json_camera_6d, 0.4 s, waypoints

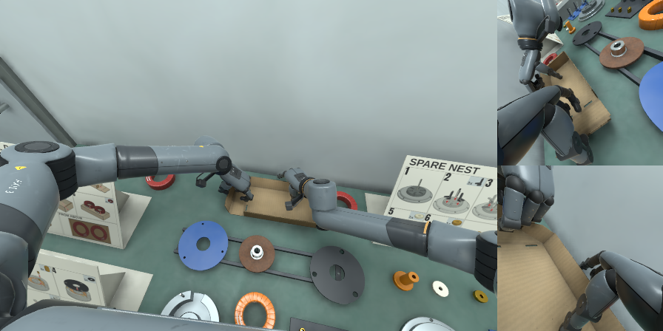R 144 84 816, -4 47 88, -30 -85 44, 71, tips 17 -13 122, 29 104 124, 6 44 75, -13 40 67. L -47 105 782, -16 58 80, -97 -23 -3, 26, tips 17 -16 108, 26 -73 109, 6 -44 75, -13 -40 67. Base. Head 6 52. Camera 718, 0 -62 -79
{"right": {"position": [0.144, 0.084, 0.816], "rotation": [-0.954, 0.243, -0.175, -0.296, -0.846, 0.443], "gripper": 0.071, "thumb": [0.017, -0.013, 0.122], "index": [0.029, 0.104, 0.124], "middle": [0.006, 0.044, 0.075], "ring": [-0.013, 0.040, 0.067]}, "left": {"position": [-0.047, 0.105, 0.782], "rotation": [-0.168, 0.784, -0.597, -0.972, -0.232, -0.032], "gripper": 0.026, "thumb": [0.017, -0.016, 0.108], "index": [0.026, -0.073, 0.109], "middle": [0.006, -0.044, 0.075], "ring": [-0.013, -0.040, 0.067]}, "base": [0.000, 0.000, 0.000], "head": [0.103, 0.908]}

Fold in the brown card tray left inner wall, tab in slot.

{"right": {"position": [0.143, 0.090, 0.824], "rotation": [-0.956, 0.233, -0.175, -0.287, -0.862, 0.419], "gripper": 0.056, "thumb": [0.022, -0.006, 0.124], "index": [0.030, 0.106, 0.124], "middle": [0.006, 0.044, 0.076], "ring": [-0.013, 0.040, 0.066]}, "left": {"position": [-0.055, 0.101, 0.782], "rotation": [-0.171, 0.778, -0.605, -0.982, -0.185, 0.040], "gripper": 0.048, "thumb": [0.015, -0.001, 0.123], "index": [0.028, -0.087, 0.124], "middle": [0.006, -0.045, 0.075], "ring": [-0.013, -0.040, 0.067]}, "base": [0.000, 0.000, -0.001], "head": [0.101, 0.906]}
